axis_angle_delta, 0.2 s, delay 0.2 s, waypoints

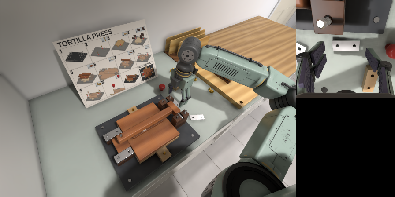R 638 -39 930, 0 0 -100, 93 36 0, 79. Base. Camera 261 218 1444, 60 -19 -78, -26 -96 3

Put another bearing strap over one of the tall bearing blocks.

position: 0.1 0.0 -1.6; gripper: 8.0
base: 0.0 0.0 0.0
